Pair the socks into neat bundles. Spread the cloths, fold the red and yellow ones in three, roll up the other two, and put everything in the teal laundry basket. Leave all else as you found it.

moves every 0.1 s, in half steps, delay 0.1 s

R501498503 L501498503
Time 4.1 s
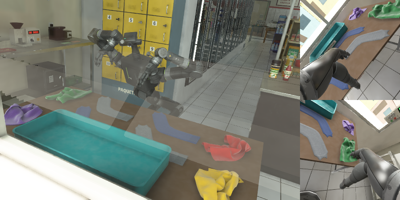C522 R430613679500600500425500434096t515488623i521606624m504606625r487607622l472604602e396576755 L504626626500600500575500566096t515512623i521394624m504394625r487393622l472396602e592606663

R501494503 L501494503
R502484504e501494496 L502484504e502492497
R503472507499500502500e502486497 L503472507499500502500e505480496
R504462508e504474501 L503462507e508468496
R503456507e506468502 L503456507e506460492
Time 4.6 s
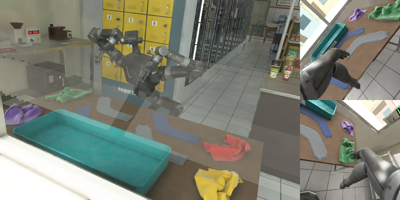C522 R430609679500600500425500434096t515488623i521606624m504606625r487607622l472604602e397575755 L504622627499600500575501566096t515512623i521394624m504394625r487393622l472396602e593604663

R501448503e508462503 L501448503e503454488
R501444503497500501500e511458505 L499444502e503452488
R501452503e510460507 L499452502e504456491
R501458503e510462507 L501456503497500501500e504460493
R499462502e509462504 L501460503e506460494
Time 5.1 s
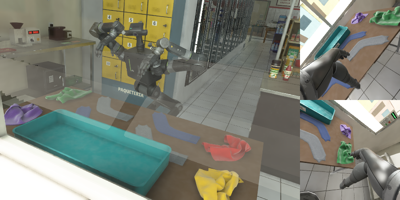C522 R431596680499600499425499434096t515488623i521606624m504606625r487607622l472604602e399565756 L505609627499600500575501566096t515512623i521394624m504394625r487393622l472396602e594592661

R499456502e511458505 L499454502e504456493
R501458503e511458505 L498458503e503456492
R499456504e513456506 L498454503e503456492
R498454503e511458505 L499454502500500500500e502456494
R497456501500500500500e511460505 L499456502e502458494
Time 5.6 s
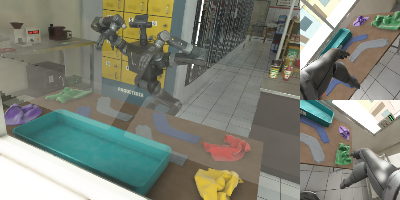C522 R431585680499600499425499434096t515488623i521606624m504606625r487607622l472604602e401554758 L505598627499600499575502566096t515512623i521394624m504394625r487393622l472396602e595581659

R499458502e512460503 L499456502e502458494
R499460502e509460504 L499456502500500500500e501458496
R499456502e509460504 L499456502e501456496
R497456501e509458504 L496456502e501456496
R497456501e509456504 L497456501e501454498
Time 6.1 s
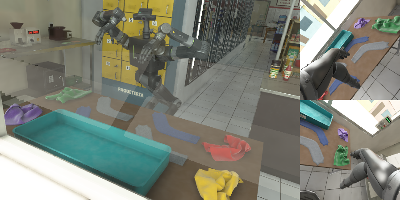C522 R431574680499600499425499434096t515488623i521606624m504606625r487607622l472604602e404544760 L505587627499600499575501566096t515512623i521394624m504394625r487393622l472396602e595569658

R497456501501500498500e511458502 L497454501500500500500e501452498
R499458502e509460501 L497456501e501454498
R499458502e508460503 L497456501e500454500
R497458501e506462502 L497456501500500500500e500454500
R497460501e504462501 L497458501e500454500
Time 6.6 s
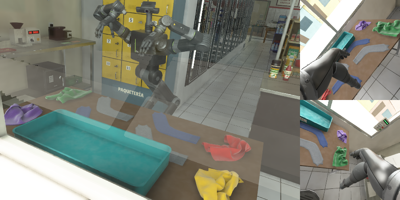C522 R430563679500600500425500434096t515488623i521606624m504606625r487607622l472604602e406533761 L505576627499600499575501566096t515512623i521394624m504394625r487393622l472396602e595556657

R497458501e504460501 L497456501e500452500
R497460501e504460501 L497460501e501454498
R497468501e503464499 L496466502501500498500e501460498
R497480501e501476498 L496478502e499476497
R496490502501500498500e499490497 L497486501e499490497
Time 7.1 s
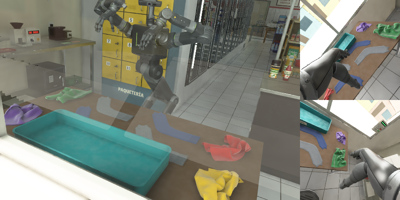C522 R430554679500600500425500434096t515488623i521606624m504606625r487607622l472604602e407523762 L504567626500600500575500566096t515512623i521394624m504394625r487393622l472396602e596544657

R496494502e499500497 L497494501
hold
hold
hold
hold
B501502501
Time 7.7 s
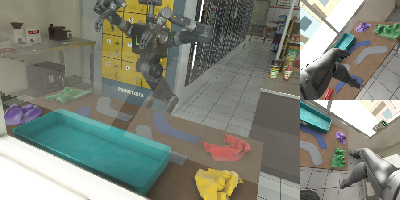C522 R430553679500600500425500434096t515488623i521606624m504606625r487607622l472604602e406522761 L504566626500600500575500566096t515512623i521394624m504394625r487393622l472396602e595542657

B504507504
B510515509
B515523514
B519531518
B523538522
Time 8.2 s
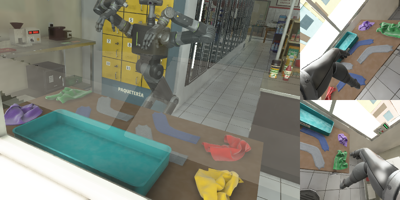C522 R433553669500600500427500432096t515488623i521606624m504606625r487607622l472604602e407522752 L509565619500600500573500568096t515512623i521394624m504394625r487393622l472396602e599542653

B527545525
B530550528
B532554531
B534557533
B535558534
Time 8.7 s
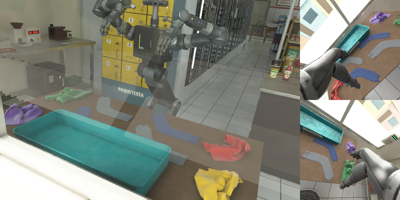C522 R449553632500600500434500425096t515488623i521606624m504606625r487607622l472604602e414522715 L530566590500600500566500575096t515512623i521394624m504394625r487393622l472396602e614542634

B536559534
B535559534
B535559534
B533555532
B531552530
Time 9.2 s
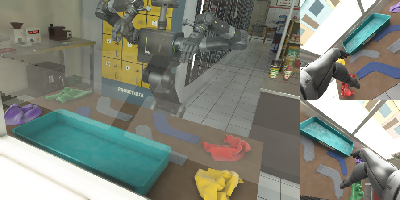C522 R473553589500600500444501417096t515488623i521606624m504606625r487607622l472604602e428522668 L559566558500600500556500583096t515512623i521394624m504394625r487393622l472396602e637542613

B528547527
B525541524
B521534520
B517527516
B512520511
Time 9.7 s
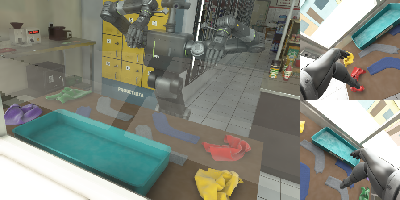C522 R494553561500600501452501412096t515488623i521606624m504606625r487607622l472604602e442522634 L582566537500600500548500588096t515512623i521394624m504394625r487393622l472396602e655542599

B507511507
hold
hold
hold
hold
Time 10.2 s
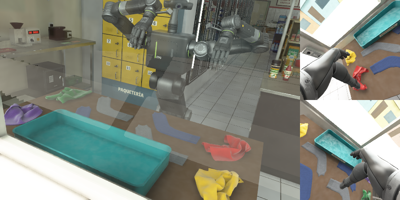C522 R497553557500600500454500411096t515488623i521606624m504606625r487607622l472604602e446522626 L586566535500600500546500589096t515512623i521394624m504394625r487393622l472396602e660542596

hold
hold
hold
hold
hold
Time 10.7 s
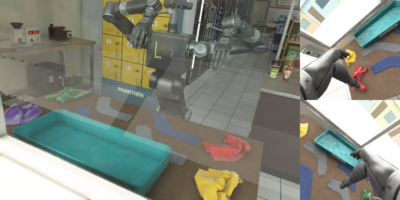C522 R498553557500600500454500411096t515488623i521606624m504606625r487607622l472604602e446522625 L586566534500600500546500589096t515512623i521394624m504394625r487393622l472396602e660542596

hold
hold
L499500497
L502502489499498502500
L505508479499498504500
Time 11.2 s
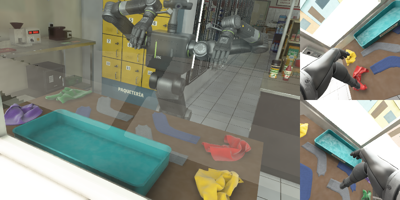C522 R498553557500600500454500411096t515488623i521606624m504606625r487607622l472604602e446522625 L586566534500600500546500589096t515512623i521394624m504394625r487393622l472396602e660542596

L509514465497496508500e503544481
L512524450496494509500e500560471
L514536437496494509500e497576464
L511550430499494509500e491582460
L506562424499492509500e483588454
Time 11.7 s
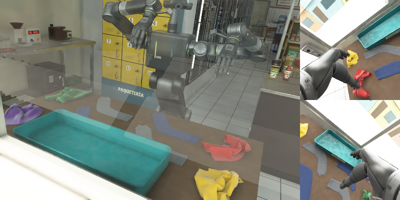C522 R498553557500600500454500411096t515488623i521606624m504606625r487607622l472604602e446522625 L589573522492600498542505590096t515512623i521394624m504394625r487393622l472396602e660554591

L496576420500492507500e471594449
L483586421499494504500
L466596426502498501500
L453600434
L438602441501500496500
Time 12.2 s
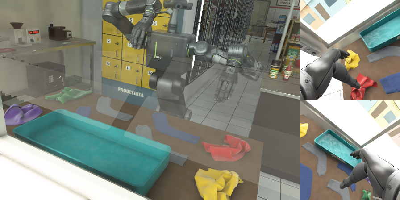C522 R498553557500600500454500411096t515488623i521606624m504606625r487607622l472604602e446522625 L585595502487599499538505592096t515512623i521394624m504394625r487393622l472396602e652578578

L429596452500502493500e425576454
L421588463501506491500e420570458
L417578473500508490500e423556465
L421562481498508489500e430542472
L430548489497508491500e440532479
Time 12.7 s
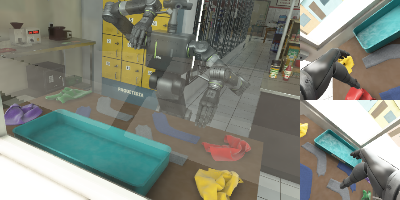C522 R497553557500600500454500411096t515488623i521606624m504606625r487607622l472604602e446522625 L566619491494600501542501591096t515512623i521394624m504394625r487393622l472396602e632597566

L446536495498506492500e452524485
L460524499499504494500
L476512500
L490502500498502499500
hold
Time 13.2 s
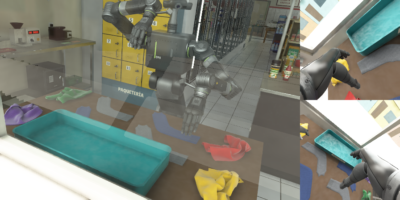C522 R497553557500600500454500411096t515488623i521606624m504606625r487607622l472604602e446522625 L555627489500600501546499589096t515512623i521394624m504394625r487393622l472396602e621602562

hold
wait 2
L499496504
L498494506
hold
hold
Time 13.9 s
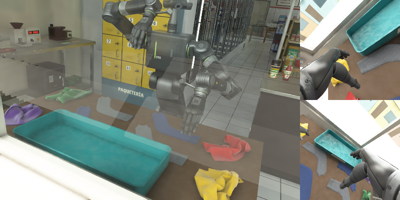C522 R498553557500600500454500411096t515488623i521606624m504606625r487607622l472604602e446522625 L555626489500600500547500589096t515512623i521394624m504394625r487393622l472396602e621602562

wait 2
R502502504499498497500
R509506504502498494500
R518514502503496488500e498506496
R527520504505492482500e498508496
R533524505506490477500e493512496
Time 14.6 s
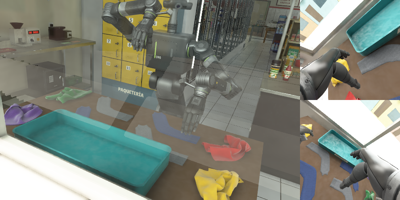C522 R501556557506600502456505410096t515488623i521606624m504606625r487607622l472604602e446523625 L555626489500600500546500589096t515512623i521394624m504394625r487393622l472396602e621602562

R542528506507490471500e492518494
R549528509509490465500e490520493
R559530513512490457500e488524492
R566524516514490451500e488526492
R573520518515492445500e487530491
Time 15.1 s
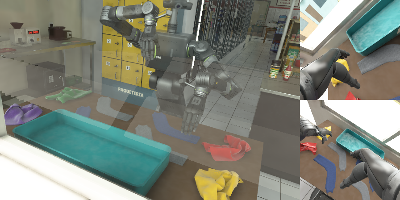C522 R515563559536593512469524408096t515488623i521606624m504606625r487607622l472604602e443527624 L555626489500600500547500589096t515512623i521394624m504394625r487393622l472396602e621602562

R574510519516494441500e484536492
R576500520519496436500e484538492
R571490519523500431500e483540493
R568476514523506426500e482542495
R559464506525512423500e481546497
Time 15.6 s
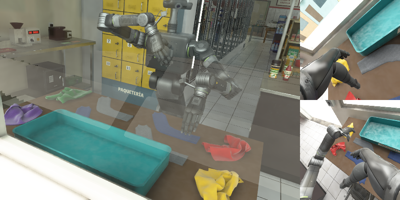C522 R536563563578556527493550414096t515488623i521606624m504606625r487607622l472604602e439536622 L555626489500600500546500589096t515512623i521394624m504394625r487393622l472396602e621602562

R546454497531518419500e483546496
R527448482536524418500e482550498
R508446467540530416500e481554499
R493452454542536420500e488552497
R482460444545540422500e491548496
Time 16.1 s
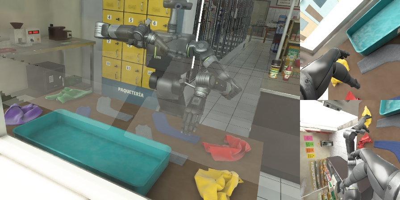C522 R546550559598490516519567428096t515488623i521606624m504606625r487607622l472604602e435548621 L555626489500600500546500589096t515512623i521394624m504394625r487393622l472396602e621602562

R481470446548540426500
R486476452551538428500
R497484462554532430500
R502488472553528432500e527522475
R498494477553526429500e530518474
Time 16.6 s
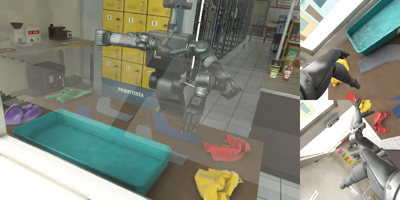C522 R541540542563432463550572452096t515488623i521606624m504606625r487607622l472604602e435558618 L555626489500600500546500589096t515512623i521394624m504394625r487393622l472396602e621602562

R491508477559526424500e532520474
R478528468566526417500e535532473
R463556458578528406500e534546475
R455584455583532402500e535554477
R454606461586536399500e538558480
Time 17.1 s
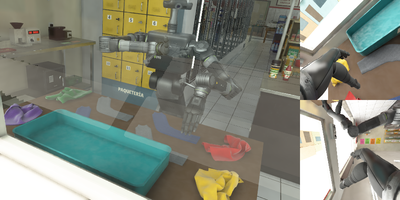C522 R533549531498447415586542472096t515488623i521606624m504606625r487607622l472604602e443565612 L555626489500600500546500589096t515512623i521394624m504394625r487393622l472396602e621602562

R456622475584538400500e537560484
R458626491578540406500e526562494
R458624505575542411500e522562500
R457620517569546416500e515562506
R454612525564548420500e508562513
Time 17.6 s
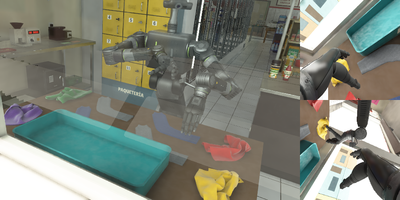C522 R521584527456537418586489449096t515488623i521606624m504606625r487607622l472604602e451581609 L555626489500600500546500589096t515512623i521394624m504394625r487393622l472396602e621602562

R451602530558548426500e501562520
R449590533550548433500e495558525
R452580535545548441500e494552527
R458572537543544447500e494548527
R466560535537540455500e495542525
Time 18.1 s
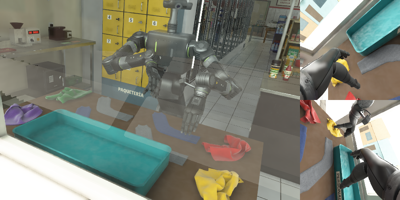C522 R510610536469587462547479414096t515488623i521606624m504606625r487607622l472604602e450597615 L555626489500600500547500589096t515512623i521394624m504394625r487393622l472396602e621602562

R472552534532536464500e497536522
R477542530527530470500e498530521
R482534527521524476500e498524518
R485524522517518482500
R490516515511514488500
